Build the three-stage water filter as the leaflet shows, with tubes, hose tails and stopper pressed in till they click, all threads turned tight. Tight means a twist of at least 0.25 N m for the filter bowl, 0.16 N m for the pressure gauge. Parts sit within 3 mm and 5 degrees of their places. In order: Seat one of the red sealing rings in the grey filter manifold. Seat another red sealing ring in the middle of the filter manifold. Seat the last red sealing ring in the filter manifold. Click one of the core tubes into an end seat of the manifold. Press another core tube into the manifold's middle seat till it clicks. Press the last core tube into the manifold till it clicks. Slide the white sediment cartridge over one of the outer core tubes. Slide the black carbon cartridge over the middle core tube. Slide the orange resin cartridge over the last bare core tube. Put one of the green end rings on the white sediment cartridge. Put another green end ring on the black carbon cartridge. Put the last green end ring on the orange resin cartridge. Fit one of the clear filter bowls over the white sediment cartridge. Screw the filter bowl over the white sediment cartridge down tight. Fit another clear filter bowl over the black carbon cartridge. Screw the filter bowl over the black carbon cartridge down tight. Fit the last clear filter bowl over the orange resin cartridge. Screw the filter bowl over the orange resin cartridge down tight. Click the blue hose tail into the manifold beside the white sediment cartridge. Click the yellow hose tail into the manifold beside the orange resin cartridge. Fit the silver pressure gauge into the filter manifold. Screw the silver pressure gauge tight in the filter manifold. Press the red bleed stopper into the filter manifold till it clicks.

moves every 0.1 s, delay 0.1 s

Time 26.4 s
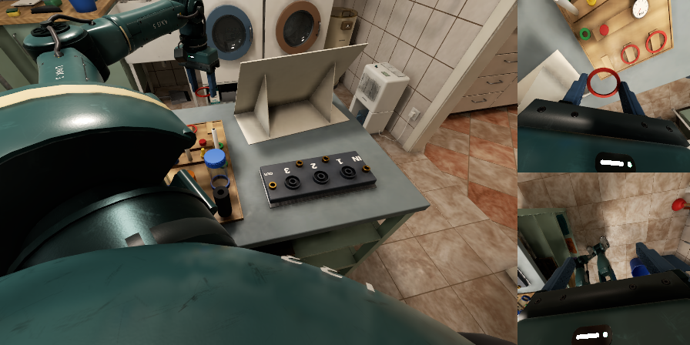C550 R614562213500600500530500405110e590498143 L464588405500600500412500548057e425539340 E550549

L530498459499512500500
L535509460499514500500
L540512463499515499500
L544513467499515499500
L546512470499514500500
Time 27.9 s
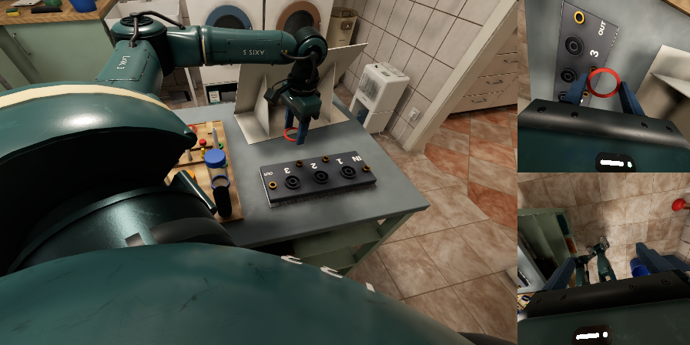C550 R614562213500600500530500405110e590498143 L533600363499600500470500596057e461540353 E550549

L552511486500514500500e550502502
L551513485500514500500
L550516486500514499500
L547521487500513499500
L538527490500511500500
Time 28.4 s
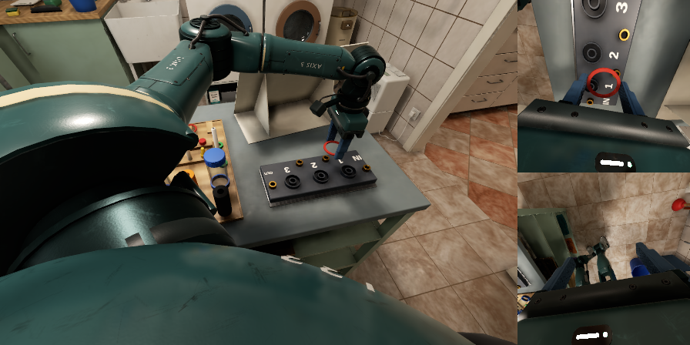C550 R614562213500600500531500405110e589498143 L557606356500600500493500600057e482541353 E550549

L527530493500508500500
L514526497
L504518499
L500509500
hold
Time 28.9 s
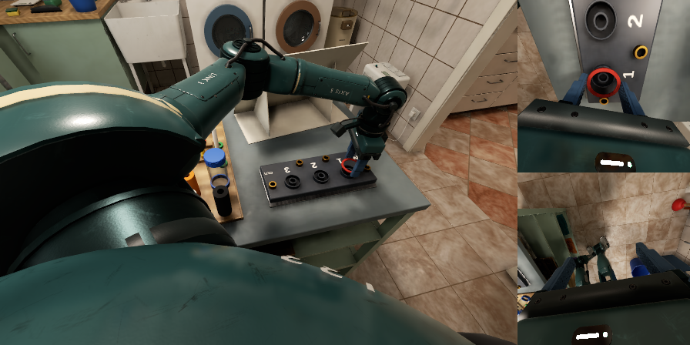C550 R614562213500600500530500405110e590498143 L569619352500600500505500600057e496548349 E550549

L500501500
hold
hold
hold
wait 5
L498503499
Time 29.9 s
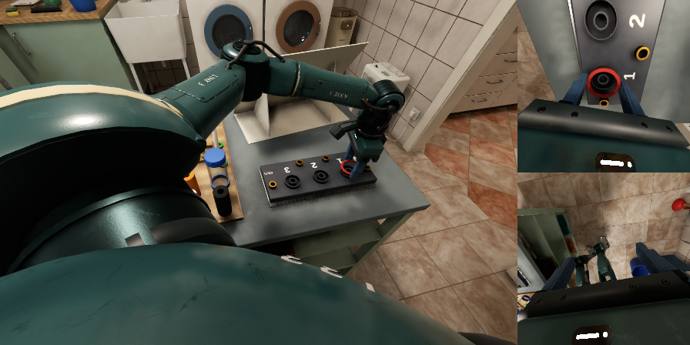C550 R614562213500600500530500405110e589498143 L569620352500600500505500600057e496549349 E550549

L496505499
L496506499
L499505500
L501504500
hold
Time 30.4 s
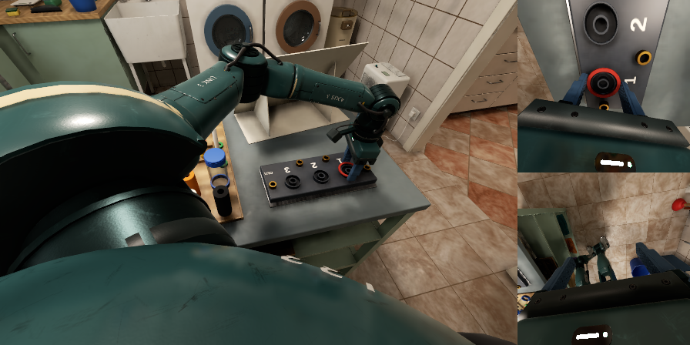C550 R614562213500600500530500405110e590498143 L568622352500600500505500600057e495550349 E550549

L501502499
L502503499
L501503500
L500502501
L499502500
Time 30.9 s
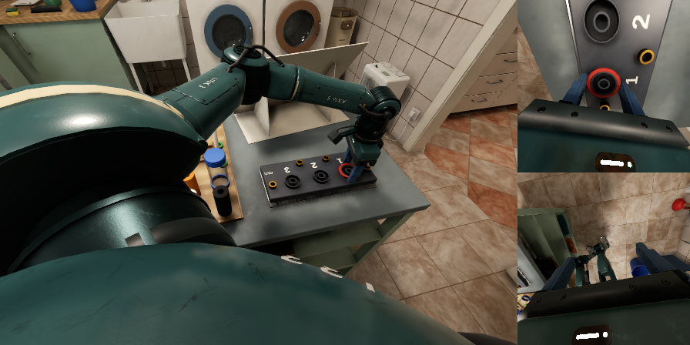C550 R614562213500600500530500405110e589498143 L569623352500600500505500600057e495550349 E550549

L499503500
L499503500
L500503500
L500502500
hold
hold
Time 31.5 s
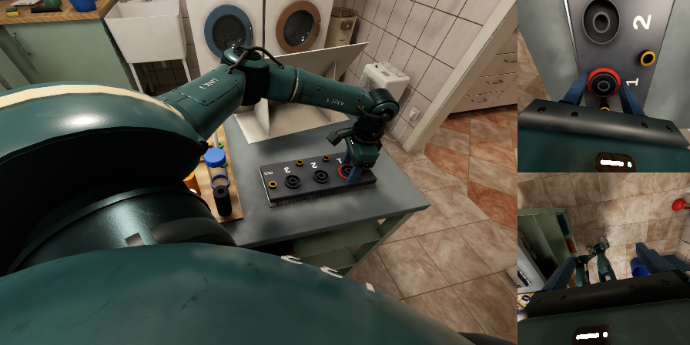C550 R614562213500600500530500405110e590498143 L569624352500600500505500600057e495551349 E550549

L500501500500500500515
hold
hold
hold
hold
hold
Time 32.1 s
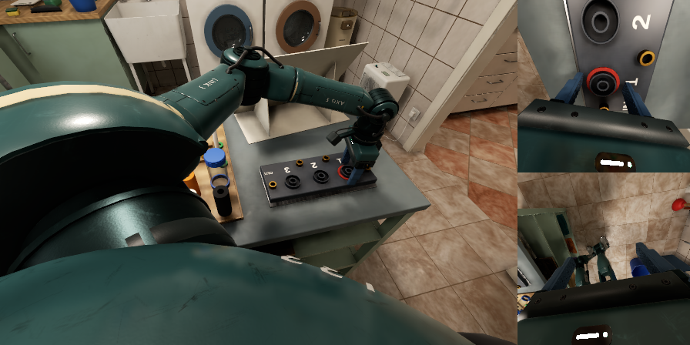C550 R614562213500600500530500405110e590498143 L568624352500600500505500600072e495551349 E550549

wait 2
L500491500
L498480500
L491466503500498500500
L481459505500495500500
L469460509500492500500
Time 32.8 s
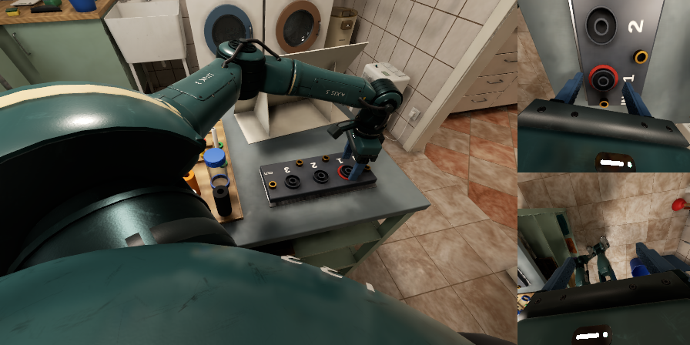C550 R614562213500600500530500405110e589498143 L566614353500600500503500600072e490545351 E550549

L458467512500490500500
L451477514500488500500
L448483514500487500500
L447487515500486501500e449493500
L446489516500486501500e450492495
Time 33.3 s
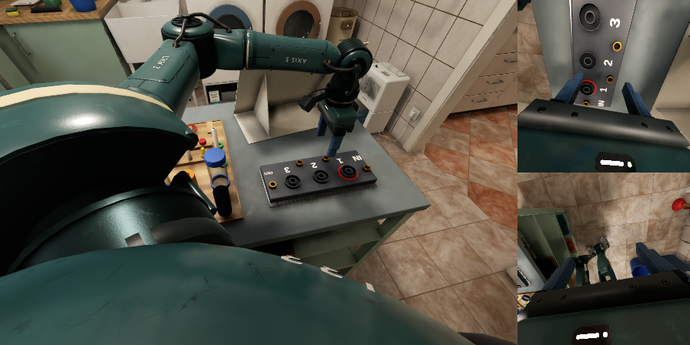C550 R614562213500600500530500405110e590498143 L543600359501600500483500598072e464540354 E550549

L446490517499486501500
L447491517499486500500
L447490518500486500500
L448490519500487500500
L448489521500487501500
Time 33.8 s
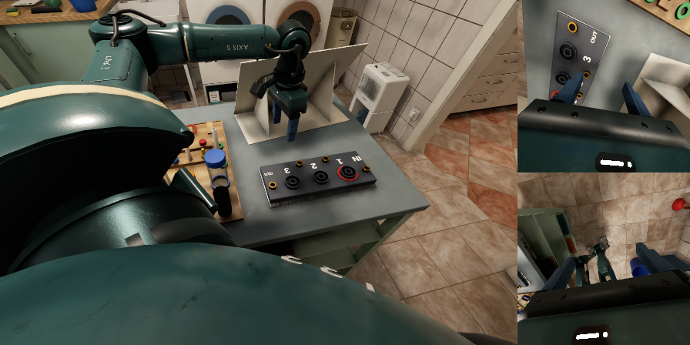C550 R614563213500600500530500405110e590498143 L517596368501600500460500592072e444539350 E550549

L449490522500487501500
L449490523500486501500
L449490523500486500500
L449490524500486500500
L450490525500486500500
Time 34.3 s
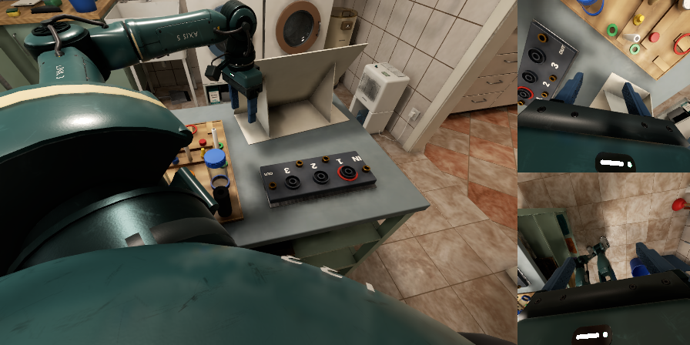C550 R614562213500600500530500405110e590498143 L488590381501600500437500578072e423539339 E550549

L451490526500487501500
L452490527500487501500
L452492528500486500500
L452495529500486500500
L453505528500487500500
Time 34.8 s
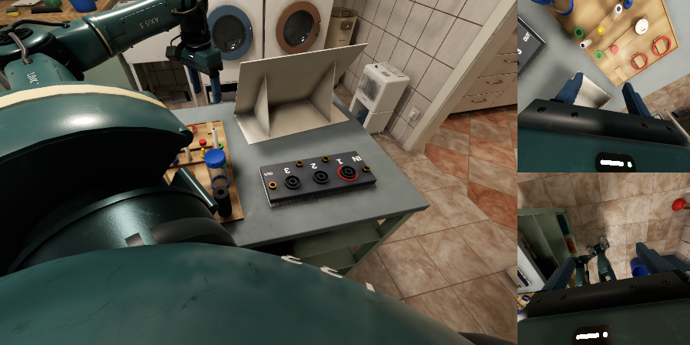C550 R614562213500600500530500405110e590498143 L465585394500600500421500562072e418540335 E550549

L457517527500488501500
L465533522501490501500
L473544517501492501500
L481551512501494500500
L488553509501497500500
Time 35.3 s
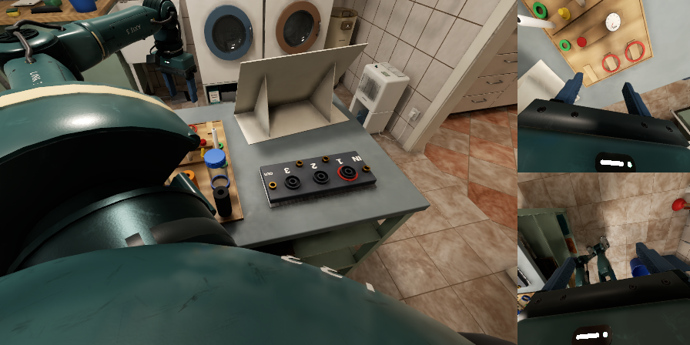C550 R614562213500600500530500405110e590498143 L443600407500600500410500543072e420540336 E550549

L493550505501498500500
L496544503
L499533501
L500521500
L500510500
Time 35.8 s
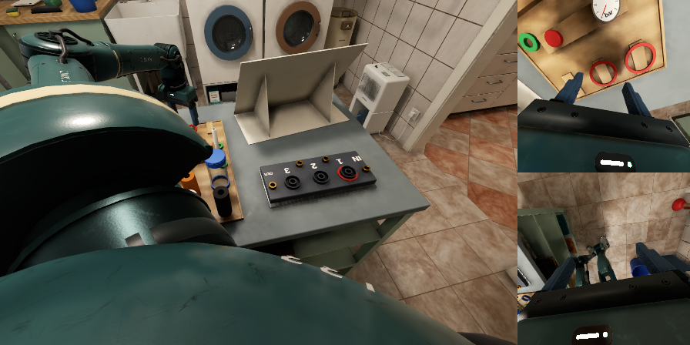C550 R614562213500600500530500405110e590498143 L440622409500600500409500541072e424542339 E550549

hold
hold
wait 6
L501500501
hold
hold
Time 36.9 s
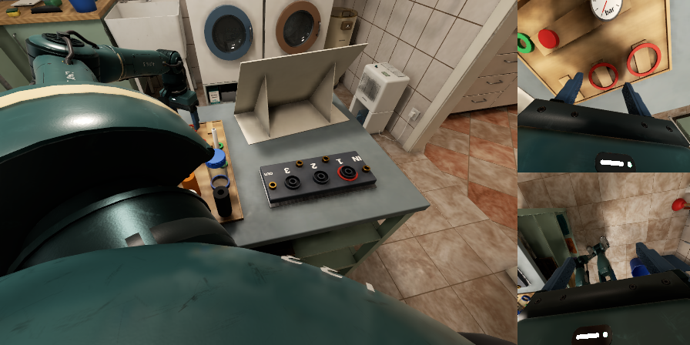C550 R614562213500600500530500405110e590498143 L440624409500600500409500541072e424542340 E550549

hold
L500507500
L500514499
L500515499
L500511500
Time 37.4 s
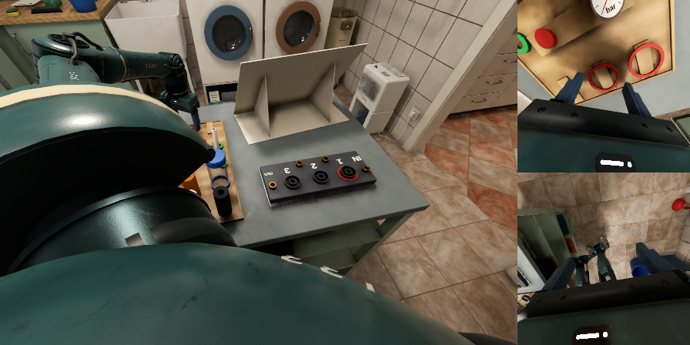C550 R614562213500600500530500405110e590498143 L441627409500600500409500541072e426543340 E550549

L500506500
hold
hold
L500500500500500501483
hold
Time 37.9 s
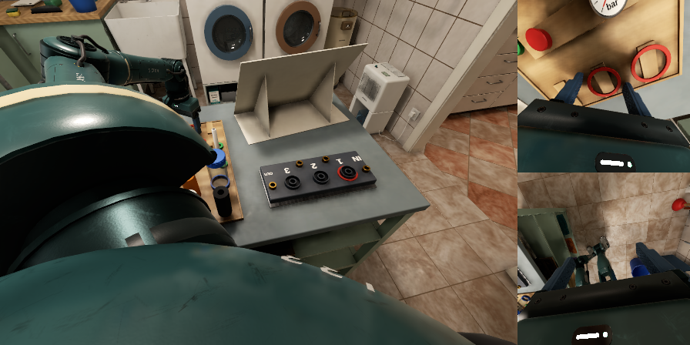C550 R614562213500600500530500405110e590498143 L440630409500600500409500541071e427544341 E550549

hold
hold
hold
hold
L500491500
L500479499
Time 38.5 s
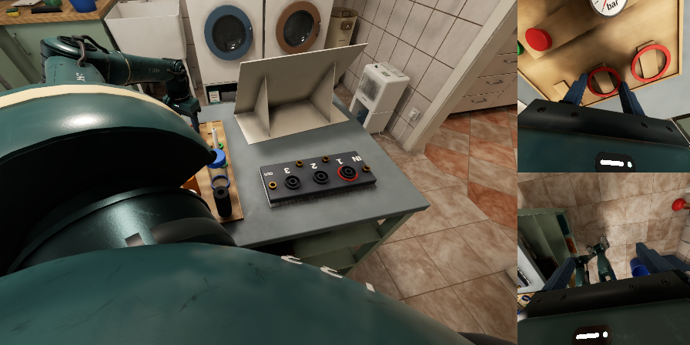C550 R614562213500600500530500405110e590498143 L441629409500600500409499541057e427544341 E550549

L502464498500501499500
L504453495500502499500
L509448491499504500500
L514449485499506501500
L522455477500510500500
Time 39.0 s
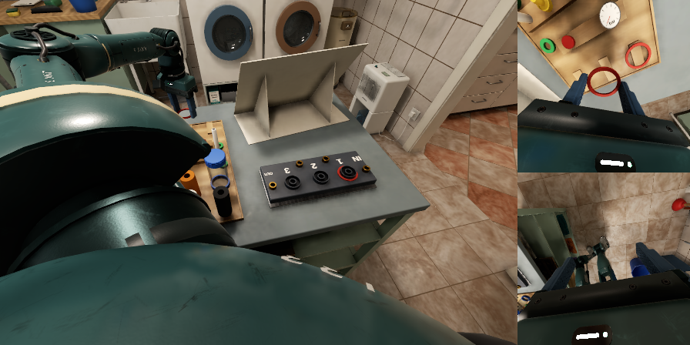C550 R614562213500600500530500405110e590498143 L444605405500600500411500546057e418540335 E550549

L528465469500514500500
L534479462499517500500
L538492459499518500500e490501491
L541501459499519500500e494503495
L543504460499519500500
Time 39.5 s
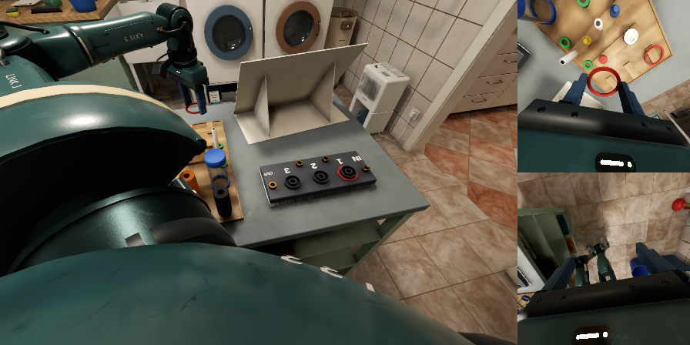C550 R614562213500600500530500405110e590498143 L461595386500600501428499570057e412539329 E550549

L545505461499520500500
L547505463499520499500
L549505466499519499500
L550505469499519500500
L551505472499520500500
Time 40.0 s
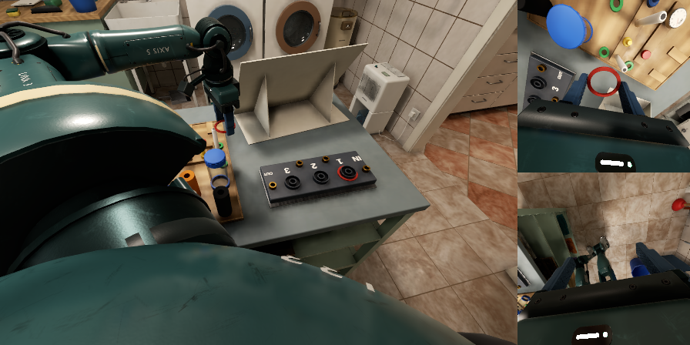C550 R614562213500600500530500405110e590498143 L486597367500600500457500590057e418539335 E550549

L551504474499520500500
L553503476500520499500
L554504479500519499500
L556504482500519500500e548504525
L556504485500519500500e553501522
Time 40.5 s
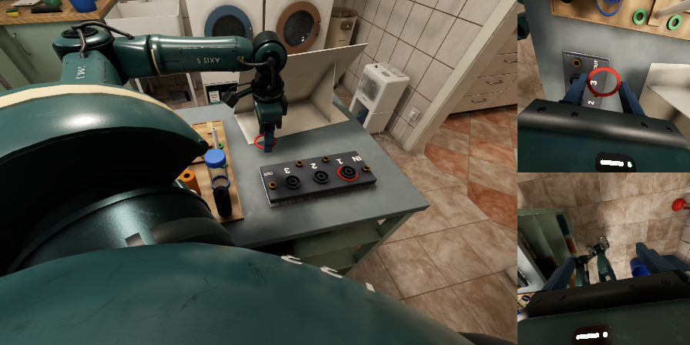C550 R614562213500600500530500405110e590498143 L511599356500600500488500599057e433542345 E550549

L556505487500519499500
L555508488500518499500
L553516489500518500500
L548524490500516500500
L536533493500512500500
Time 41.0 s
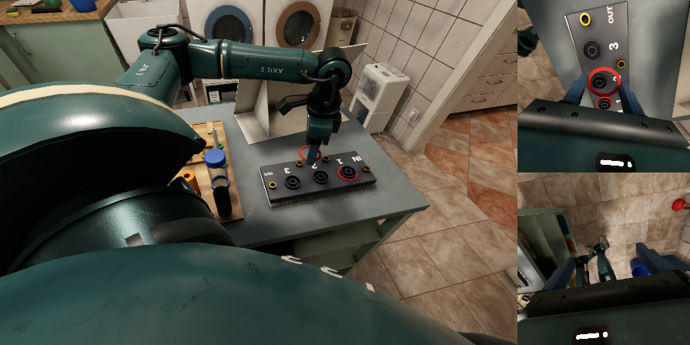C550 R614562213500600500530500405110e590498143 L539604349500600500521500598057e462544353 E550549

L523537496500507499500
L510532499500503499500
L502522500
L500511500
hold
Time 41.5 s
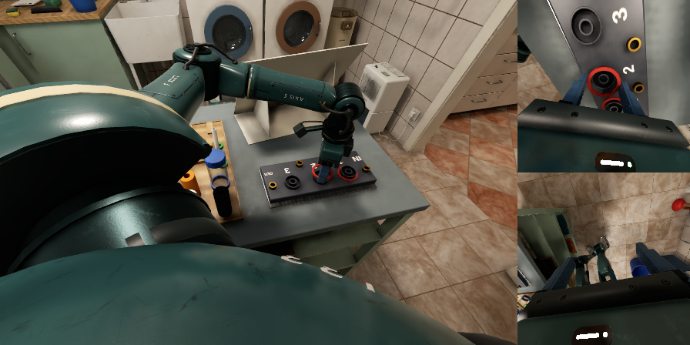C550 R614562213500600500530500405110e590498143 L548619347500600500531500595057e474551353 E550549

L499500501500500500500
L499500501
hold
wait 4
L500500499
hold
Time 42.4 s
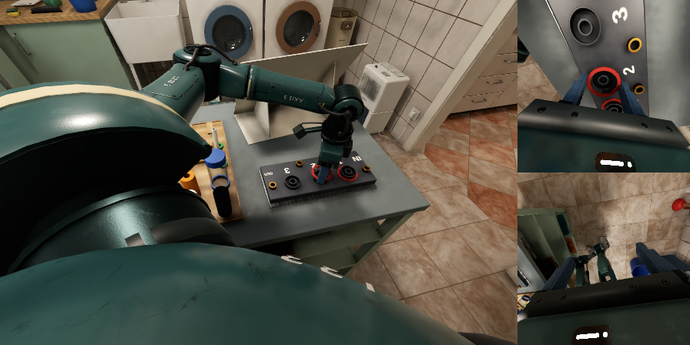C550 R614562213500600500530500405110e590498143 L548620347500600500531500595057e473552353 E550549

hold
hold
L500504500
L500508499
L499509499
L500506500
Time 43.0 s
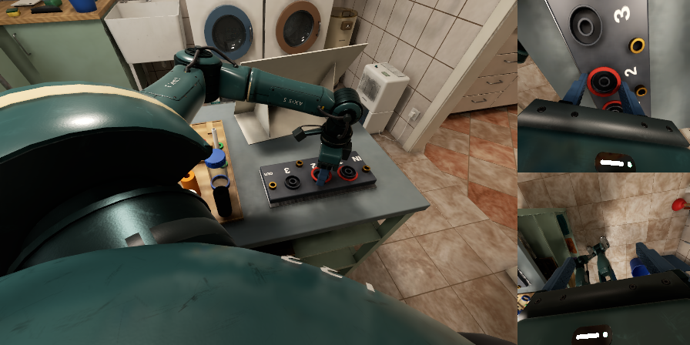C550 R614562213500600500530500405110e590498143 L548622347500600500531500595057e474552353 E550549

L501503500
L501502500
L501503499
L501503499
L501502499
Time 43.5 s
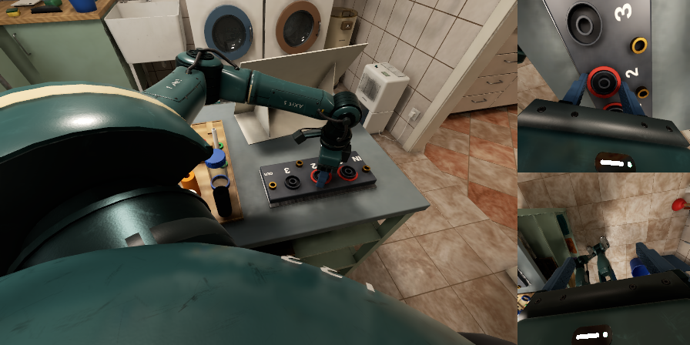C550 R614562213500600500530500405110e590498143 L548623347500600500531500595057e474553353 E550549

L501502499
L500503499
L499503500
L499503500
L499503500
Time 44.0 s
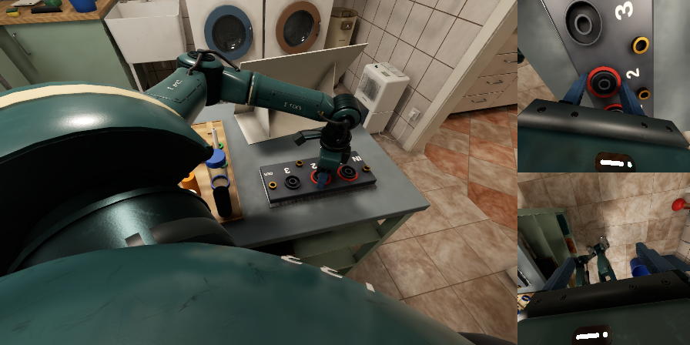C550 R614562213500600500530500405110e590498143 L548625347500600500531500595057e474554353 E550549

hold
hold
L500500500
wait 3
L500500500500500500515
hold
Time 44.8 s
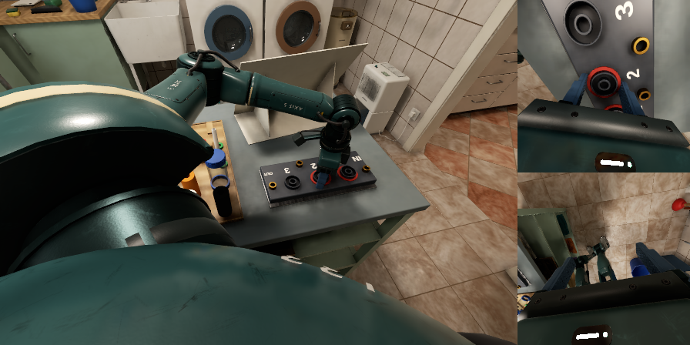C550 R614562213500600500530500405110e590498143 L548625347500600500531500595061e474554353 E550549

hold
hold
hold
hold
L500491500
L499481500
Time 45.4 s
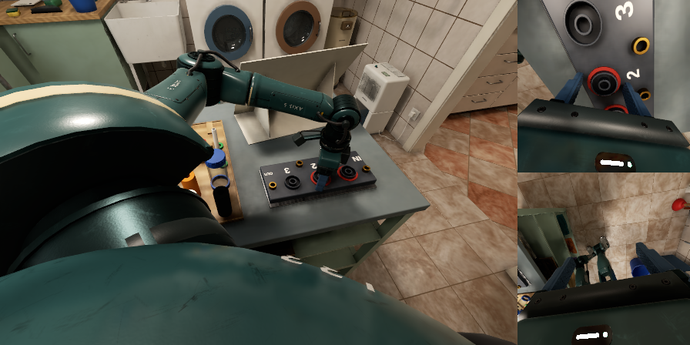C550 R614562213500600500530500405110e590498143 L548624347500600500531500595072e474553353 E550549

L496466501500498500500
L489457503500496500500
L478455506500492500500
L467461510500488500500
L457471512500484500500
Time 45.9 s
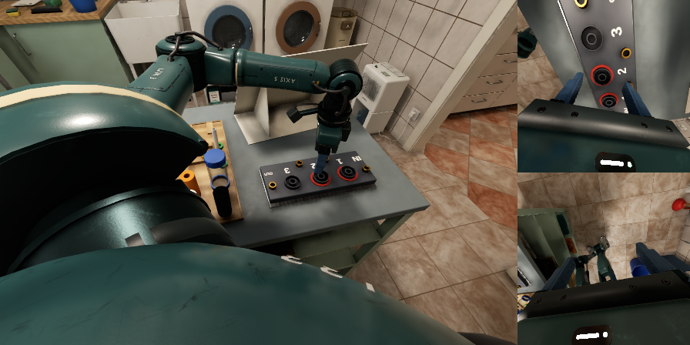C550 R614563213500600500530500405110e590498143 L541606349500600500523500597072e468547354 E550549

L451481514500482500500
L449490515500481501500
L448495515499481501500
L448497515499481501500
L449497516500481500500
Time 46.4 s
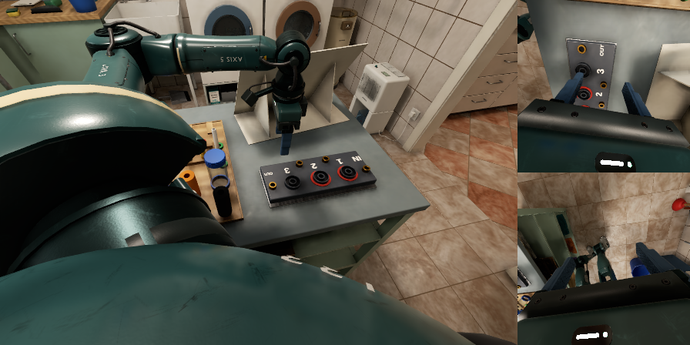C550 R614563213500600500530500405110e590498143 L516598357500600500490500599072e443543349 E550549

L450497517500481500500
L450497518500481500500
L450498519500481501500
L450498521500481501500
L451497521500481500500
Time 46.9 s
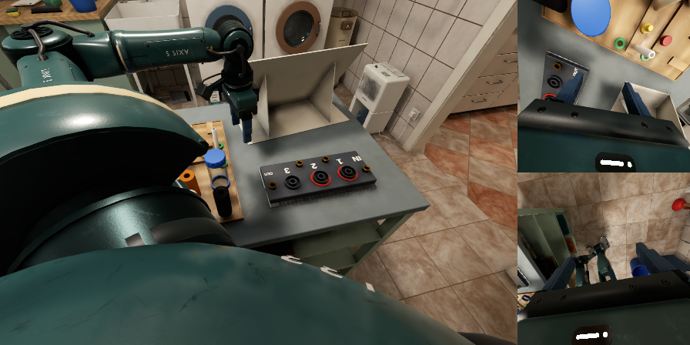C550 R614562213500600500530500405110e590498143 L489597366500600500456500590072e422540337 E550549

L452497522500481500500e477498479
L452497523500481501500e481499481
L453497524500481501500e485500484
L453497524500481500500
L453498525500482500500
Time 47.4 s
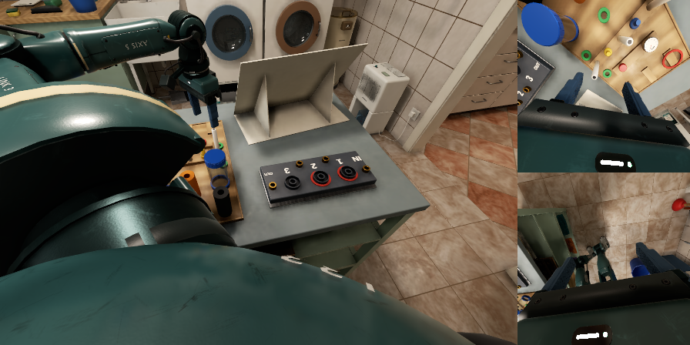C550 R614563213500600500530500405110e590498143 L462595380500600499425501567072e409538325 E550549

L454497526501482500500
L455498527501481501500
L454500528500481501500
L455505528500481500500e504502506
L458514527500482500500e506505508
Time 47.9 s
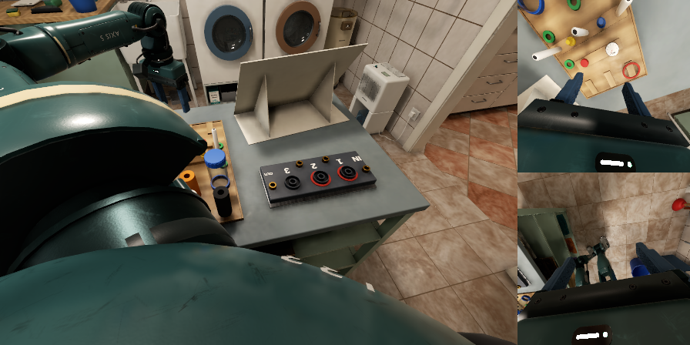C550 R614563213500600500530500405110e590498143 L438595394500600499407501538072e409537325 E550549

L461525525501483501500
L470537520501487501500
L477545515500491501500
L486546510500495500500
L493543506501497500500
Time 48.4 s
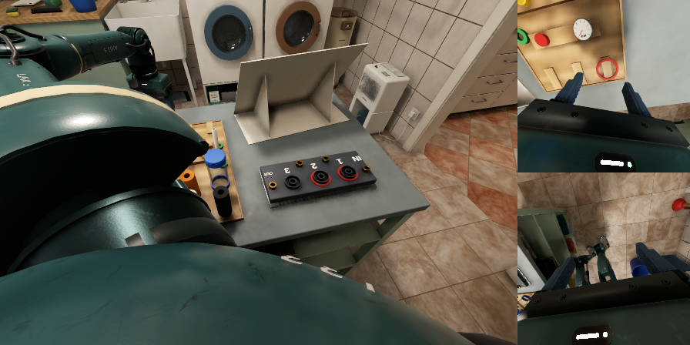C550 R614562213500600500530500405110e590498143 L423614404500600499401500517072e415539332 E550549

L497532502
L499521501
L500510500
hold
hold
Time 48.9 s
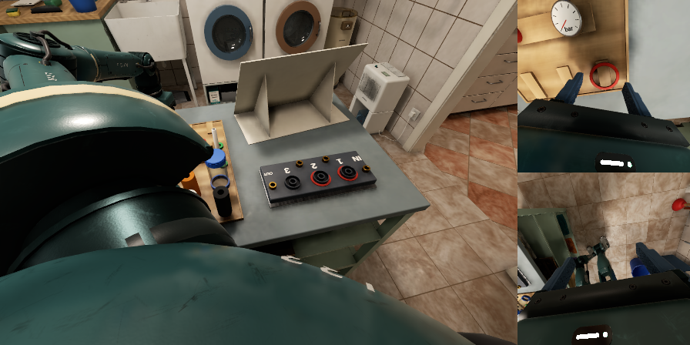C550 R614562213500600500530500405110e590498143 L422624404500600500401500516072e418541334 E550549

hold
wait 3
L500507500
L500514500
L500515500
L500512501
